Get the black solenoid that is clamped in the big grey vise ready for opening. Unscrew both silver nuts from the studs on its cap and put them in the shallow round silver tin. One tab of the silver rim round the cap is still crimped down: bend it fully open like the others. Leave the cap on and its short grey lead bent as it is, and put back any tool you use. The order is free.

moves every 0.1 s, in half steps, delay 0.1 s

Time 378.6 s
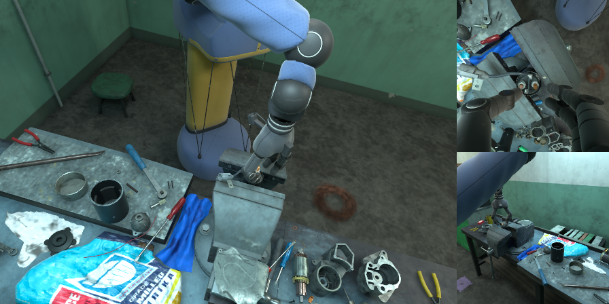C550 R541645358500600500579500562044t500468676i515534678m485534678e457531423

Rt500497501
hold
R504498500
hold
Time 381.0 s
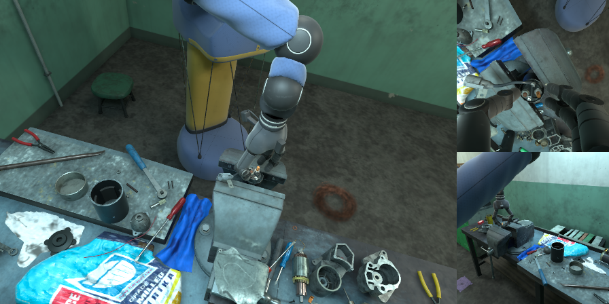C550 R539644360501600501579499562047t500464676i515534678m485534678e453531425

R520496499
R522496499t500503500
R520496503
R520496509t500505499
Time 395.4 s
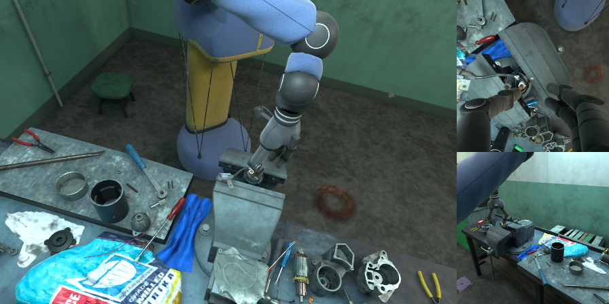C550 R548643363500600500578500563046t500466676i515534678m485534678e458529424

R475500463
R457500481t500497500
R452496508e460504509
R467494517
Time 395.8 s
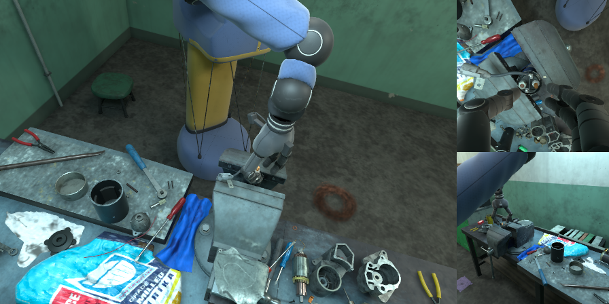C550 R541644358500600500578500562047t500465676i515534678m485534678e457531424

hold
hold
hold
R500498502
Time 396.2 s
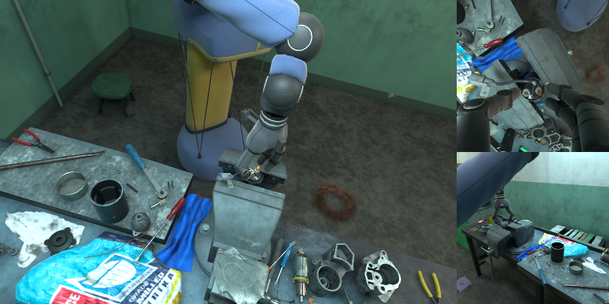C550 R539643359500600500578500562048t500464676i515534678m485534678e453530425

hold
R498496504
hold
R500496504
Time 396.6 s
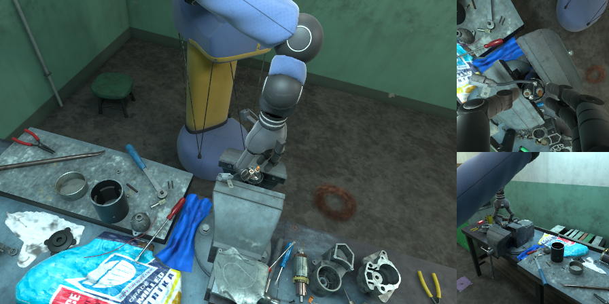C550 R538643359500600500578500562048t500464676i515534678m485534678e453530425

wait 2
R508496510
R516496515500502500500
R518498509
R518498499
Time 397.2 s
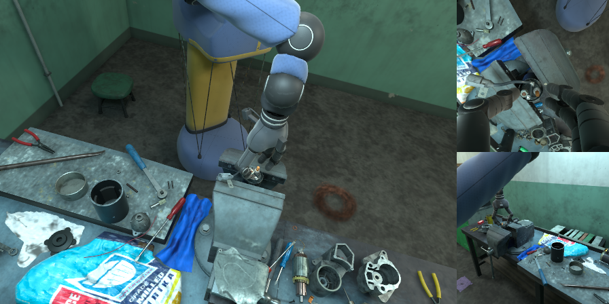C550 R540643360500600500579500562048t500463676i515534678m485534678e453530425

R520496499t500503500
R522496503
R522496509t500504500
R520496515t500505499
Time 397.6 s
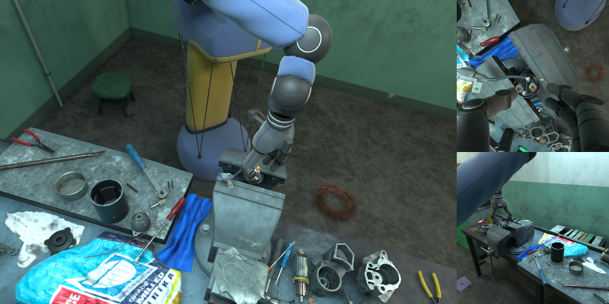C550 R543644360500600500579500561051t500461677i515534678m485534678e457530424

R513496520t500507499
R509496522
R512496514t500504500
R514496498
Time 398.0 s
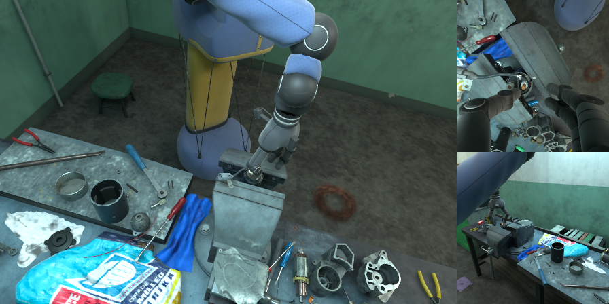C550 R547643362500600500578500562045t500466676i515534678m485534678e458530424

R499498476t500499500e518502495
R477498465
R456496485t500498500
R450496508t500498500
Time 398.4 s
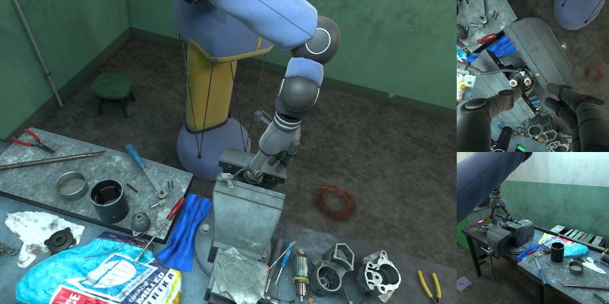C550 R546644358500600500579500561046t500466676i515534678m485534678e460530424

R466496515
hold
R504498504
hold
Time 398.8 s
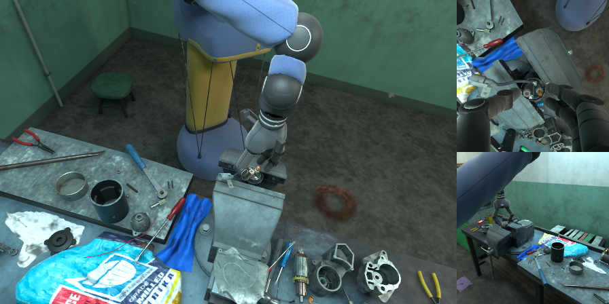C550 R539643359501600500579500562047t500464676i515534678m485534678e453531425

hold
hold
hold
hold
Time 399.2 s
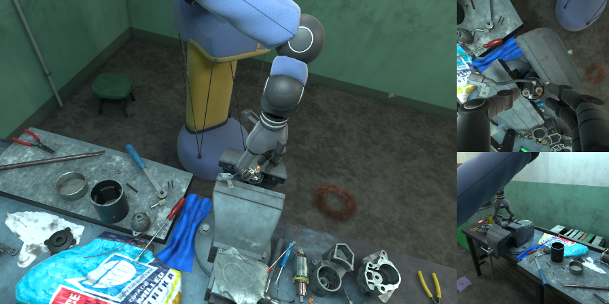C550 R539644359500600500579500561047t500464676i515534678m485534678e453531425

R502496504
hold
hold
R506494510
R512494514500498500500
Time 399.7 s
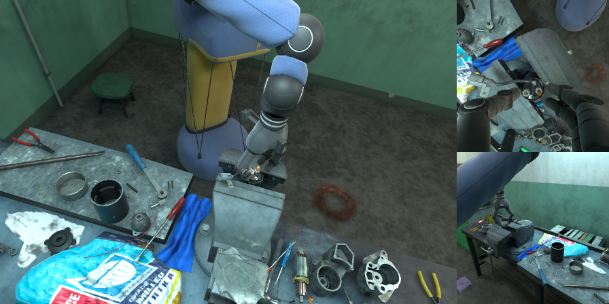C550 R539643359500600500579500561047t500464676i515534678m485534678e453530425

R516494509
R518496499
R520496499
R522496503
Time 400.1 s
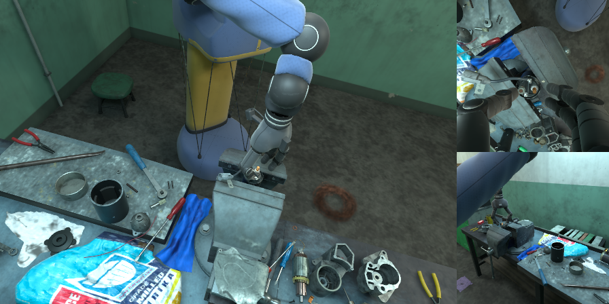C550 R542643360500600500578500562050t500462677i515534678m485534678e455530424

R520496511t500504499
R518496515
R513496520t500506499e510498498
R511496522
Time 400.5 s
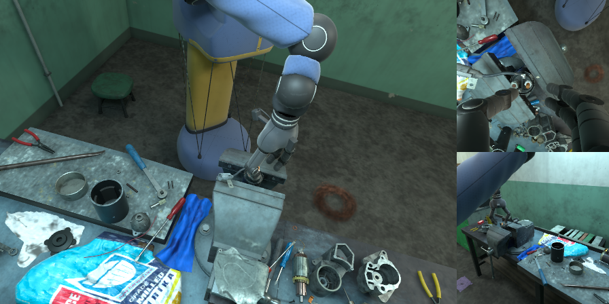C550 R546643361500600500578500563050t500462677i515534678m485534678e458530424

R514496514t500504500
R514498498500502500500
R499498476t500499500
R475498465t500497500
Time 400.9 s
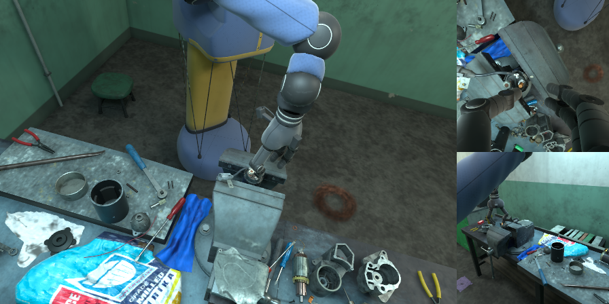C550 R548643361500600500578500562044t500467676i515534678m485534678e460529424

R456498485
R452496510
R471494523
R499494522
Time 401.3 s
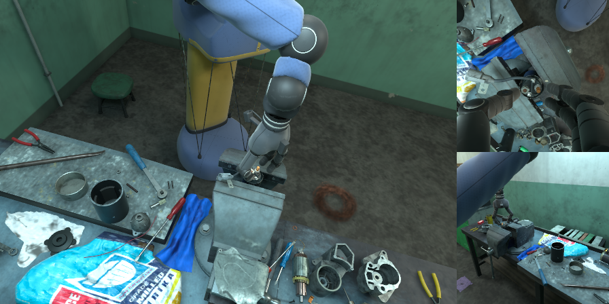C550 R539643359500600500578500562047t500464676i515534678m485534678e455531424

R518496509
R522498497e526498493
R522498497
R520496505
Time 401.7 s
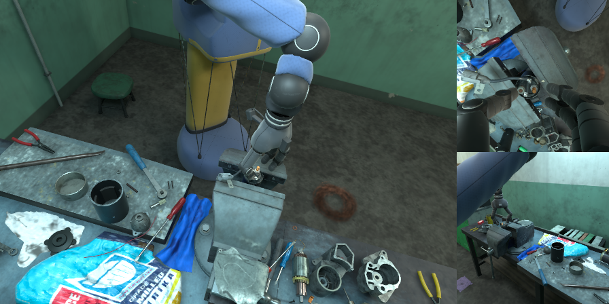C550 R542643360500600500578500562050t500461677i515534678m485534678e456530425

R518496511t500504500
R516494515t500505500
R513496520t500506500
R511496522t500507499
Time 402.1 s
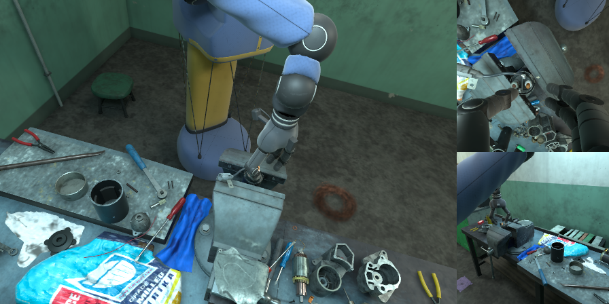C550 R546643360500600500578500563051t500461677i515534678m485534678e458529424

R514496514
R514496498
R497498478t500499500
R475500465t500497500
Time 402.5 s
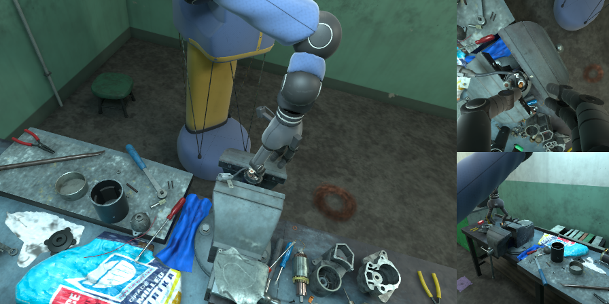C550 R548643362500600500578500562045t500467676i515534678m485534678e460529424

R457498483e480504503
R452496510
R473494523
R499494522
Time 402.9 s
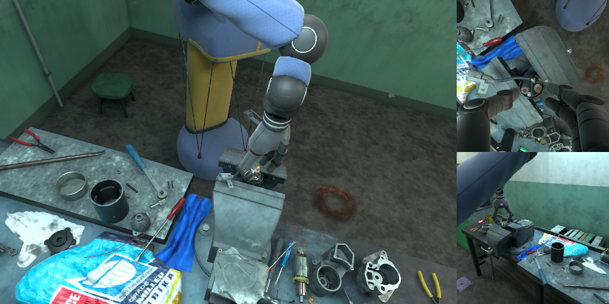C550 R539643359500600500578500562048t500464676i515534678m485534678e455530425

R516496509
R520498497
R522498497
R520496505t500503500
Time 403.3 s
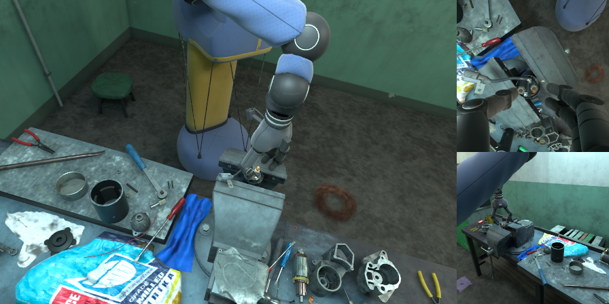C550 R542643360500600500578500562050t500461677i515534678m485534678e456530425

R520494511t500504500
R518496515
R515496521t500506499
R511496522t500507499
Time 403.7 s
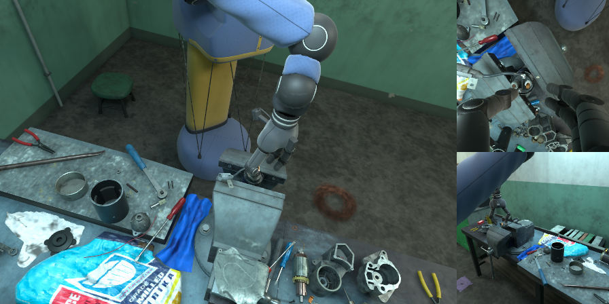C550 R546643361500600500578500562051t500461677i515534678m485534678e458529424

R514496514
R514496498
R497498478t500498500
R475498465e504506496
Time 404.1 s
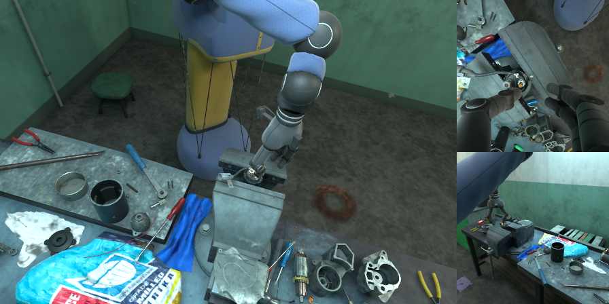C550 R548643362500600500578500562045t500467676i515534678m485534678e460529424

R457498483t500497500
R454496511
R471494523
R499494520
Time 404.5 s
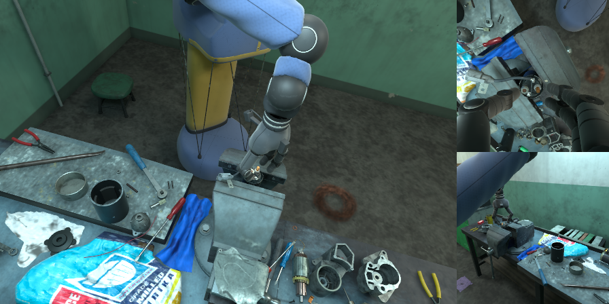C550 R539643359500600500578500562048t500464676i515534678m485534678e455530425

R516498509
R520498499
R522498499t500503500
R522496503
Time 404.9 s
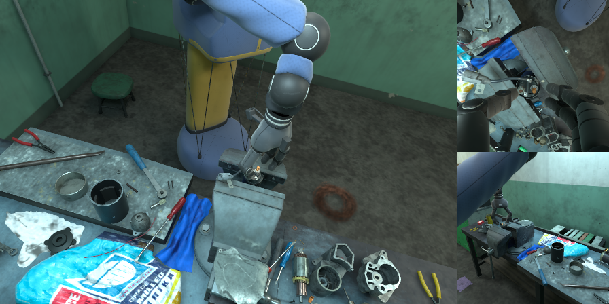C550 R542643360500600500578500562051t500461677i515534678m485534678e455530425

R520494511t500505499
R518494515
R513496520t500506499
R511496522t500507499
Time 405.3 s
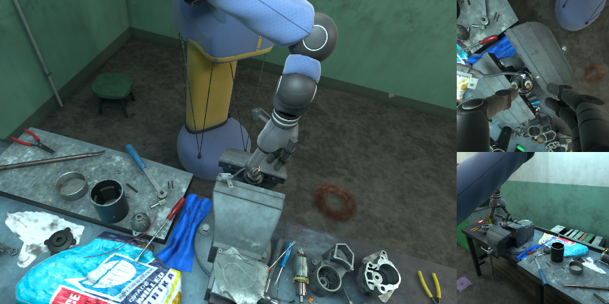C550 R546643361500600500578500563050t500462677i515534678m485534678e458530424

R514496514
R514496498e522500495
R499498476t500499500
R475498465t500497500
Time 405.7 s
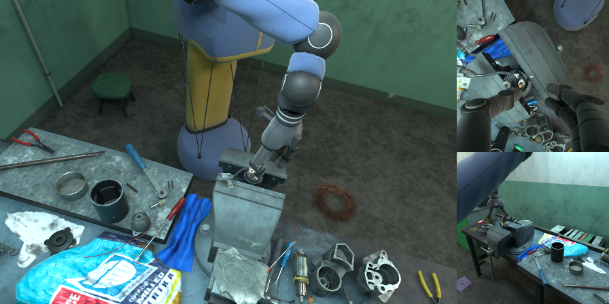C550 R548643362500600500578500562045t500467676i515534678m485534678e460529424

R456498485
R452496510
R471494523
R499494522
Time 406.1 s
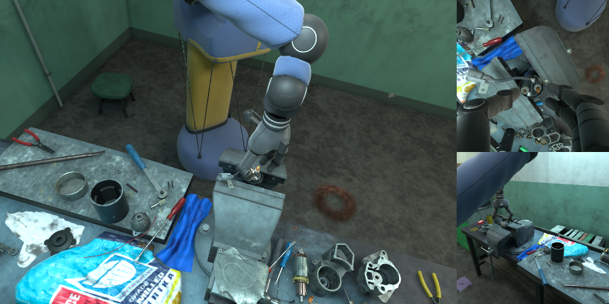C550 R539643359500600500578500562047t500464676i515534678m485534678e455530425

R518496509
R522498497
R522498497t500503500
R520496503t500504500
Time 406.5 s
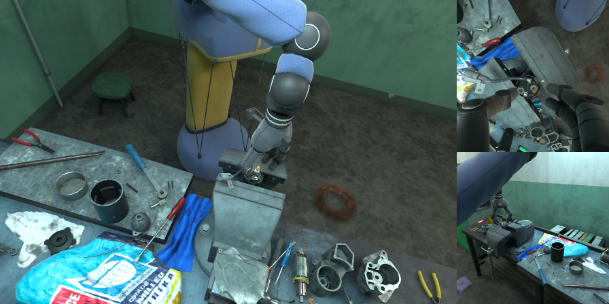C550 R542643360500600500579500562051t500461677i515534678m485534678e455530425

R520494511e518498497
R517494517t500505500
R515496521t500506499
R511496522t500508499
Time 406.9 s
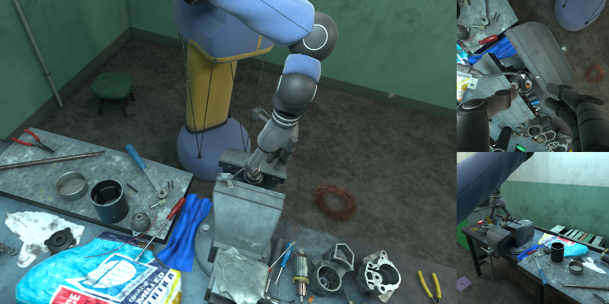C550 R546643361500600500578500563051t500461677i515534678m485534678e458529424

R514496514t500504499
R514496498
R497498478t500498500
R475498465
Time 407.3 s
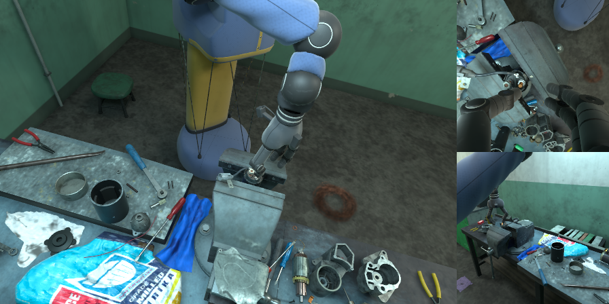C550 R548643362500600500578500562045t500467676i515534678m485534678e460529424

R457498483t500497500
R452496508e462502507
R467496515
R492494510
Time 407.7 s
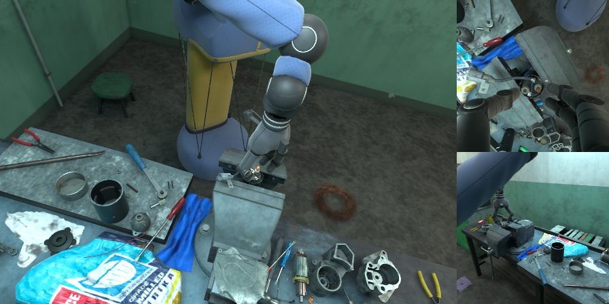C550 R539643359500600500578500562048t500464676i515534678m485534678e455530425

hold
hold
hold
hold
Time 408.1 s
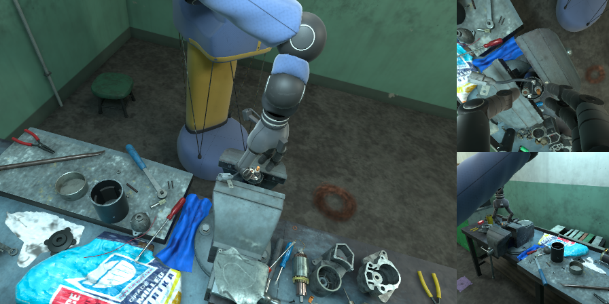C550 R539643359500600500578500562048t500464676i515534678m485534678e454530425

R502496512
R505496516
R512496508
R516496499
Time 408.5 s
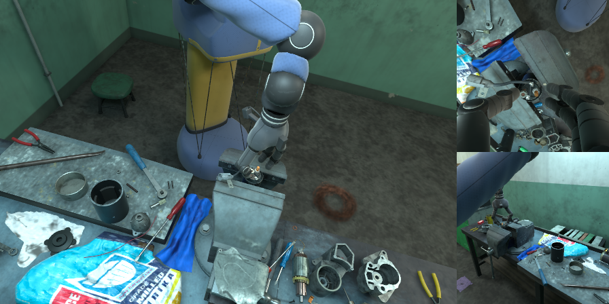C550 R540643361500600500578500562048t500463676i515534678m485534678e453529425

R520496497
R522496503t500503500
R520496509
R518496515t500505500
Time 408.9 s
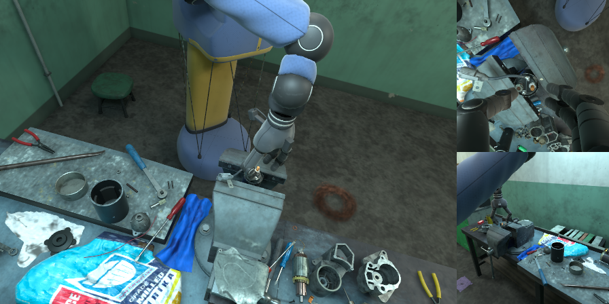C550 R543643360500600500578500562051t500460677i515534678m485534678e457529424

R515494521
R511496524t500508499
R513496518t500509499
R514494502
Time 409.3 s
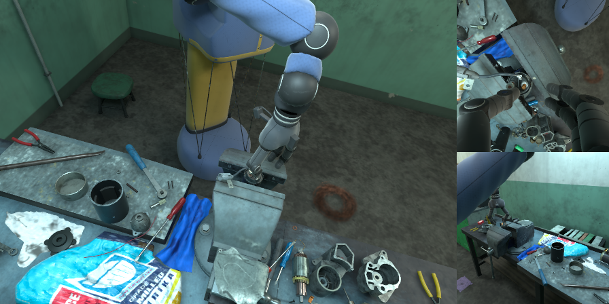C550 R547643363500600500578500563046t500465677i515534678m485534678e458529424

R497496478t500499500
R473500463t500497500e504506496
R457500483
R454496511t500498500
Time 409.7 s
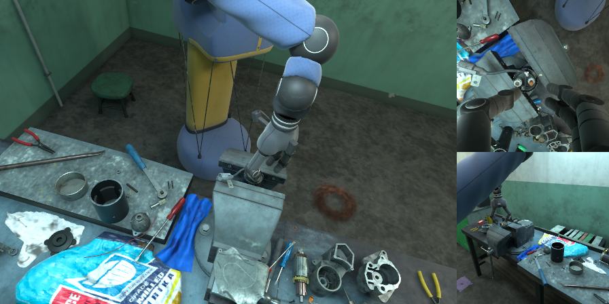C550 R544643357500600500578500562046t500465677i515534678m485534678e459529424

R471494523
R499494522
R516496511
R520498497
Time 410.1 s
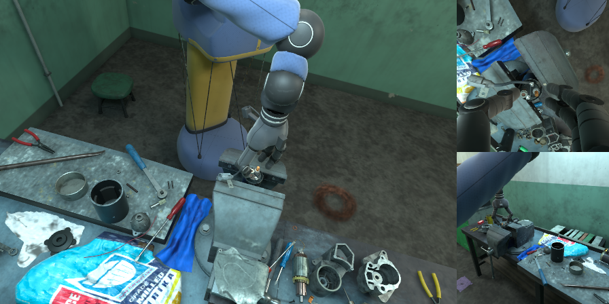C550 R540642361500600500578500562048t500463677i515534678m485534678e453530425

R520498497
R520498503
R520494511t500503499
R520494515t500504499
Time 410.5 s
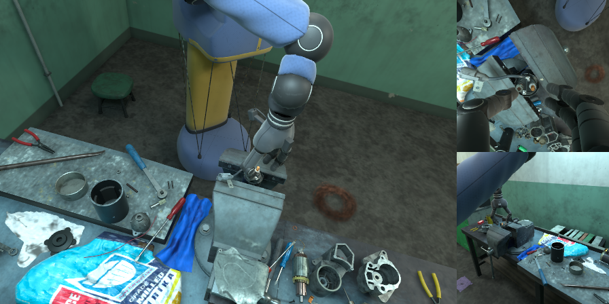C550 R543643360500600500578500562051t500461677i515534678m485534678e457530424

R515496521t500507499
R513496524t500509499
R515496519t500510499
R514496506t500508499
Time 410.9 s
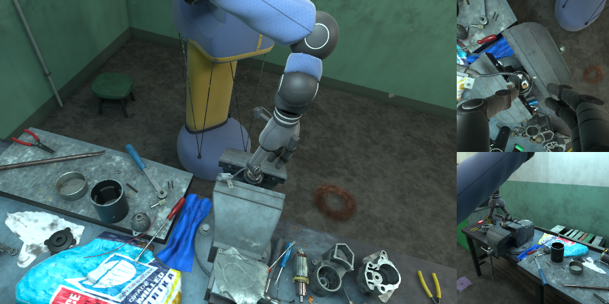C550 R547643362500600500578500563048t500464677i515534678m485534678e458529424

R497496480t500501500e518504495
R473498463500502500500t500497500e504506496
R457498481e478508501
R452498508e460506507
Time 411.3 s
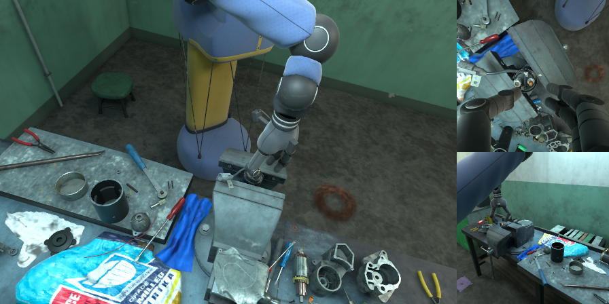C550 R544643358500600500579500562046t500466676i515534678m485534678e459529424

R471496523
R499492522
R518496511
R522498499
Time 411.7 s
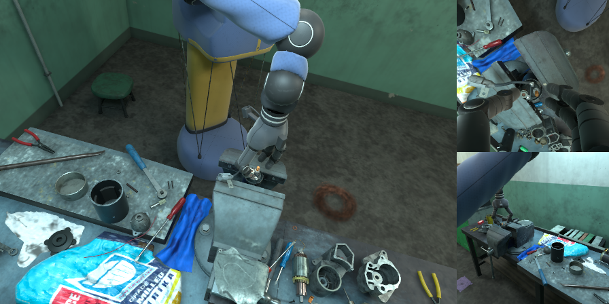C550 R540642361500600500579500562049t500463676i515534678m485534678e453529426

R520498497t500502500
R520498503
R520496511t500504500
R518494515
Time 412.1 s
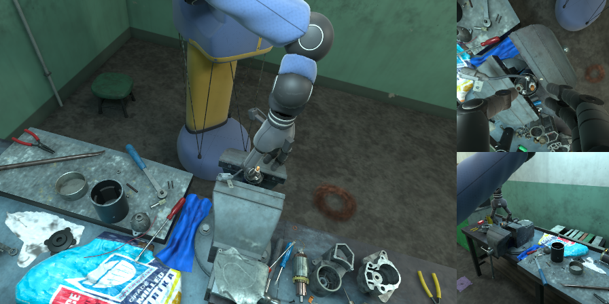C550 R543643360500600500579500562052t500460677i515534678m485534678e457529425

R513496520t500507499
R511496524t500509498
R515496519t500511498
R514496506
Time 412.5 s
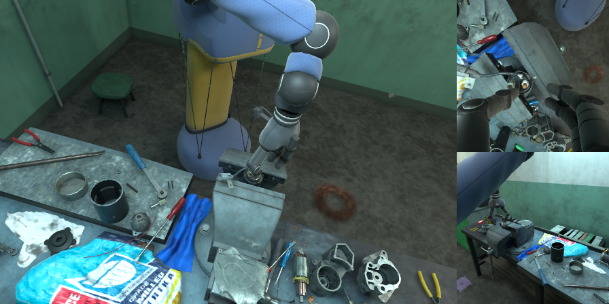C550 R547643362500600500578500563048t500464676i515534678m485534678e458529424

R497496480t500500501
R473500463t500497501
R457500481t500496500e480506501
R454498509t500497500e464500509
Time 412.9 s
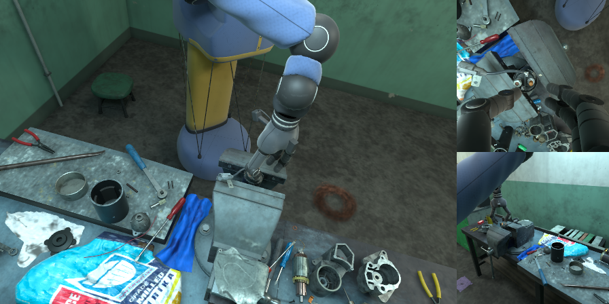C550 R544643358500600500579500562046t500466677i515534678m485534678e459530424

R473492523
R499492522
R516496511
R520500499
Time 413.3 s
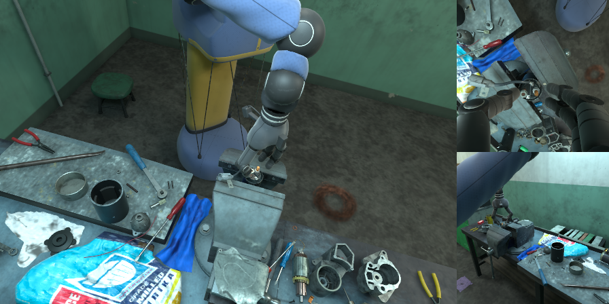C550 R540642361500600500579500562049t500463677i515534678m485534678e453529426

R520500497
R520498503t500504499
R520494511
R518494515t500505499
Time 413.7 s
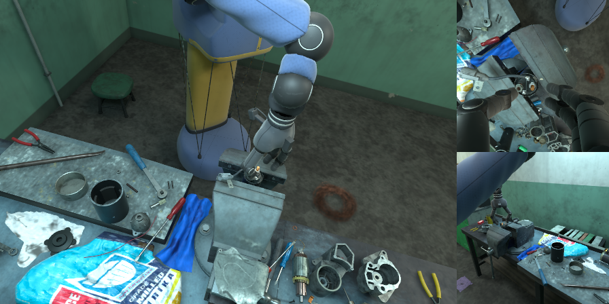C550 R543643360500600500579500562051t500460677i515534678m485534678e457529425

R515496521t500507499
R513496524t500509499
R513496518t500510499
R514494504t500505499
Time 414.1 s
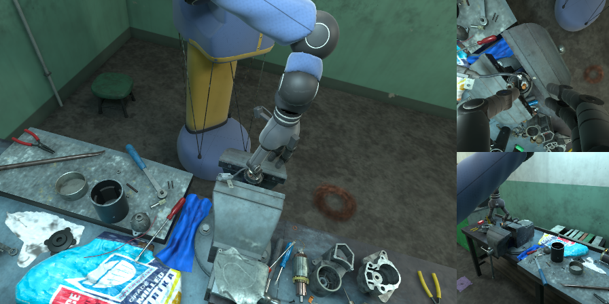C550 R547643363500600500578500563047t500465676i515534678m485534678e458529424

R497496478t500499500
R473500463t500497500
R457500483e480506501
R454498509e464502509
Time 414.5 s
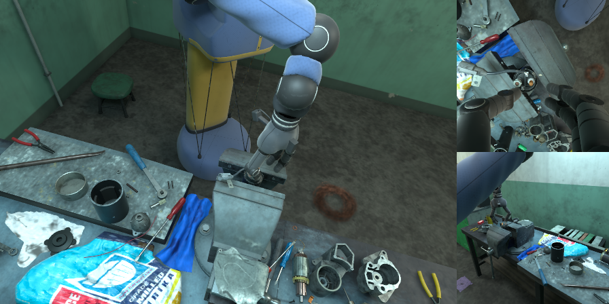C550 R544643358500600500579500562046t500466676i515534678m485534678e459530424

R473492523
R499492522
R516496511
R520500499
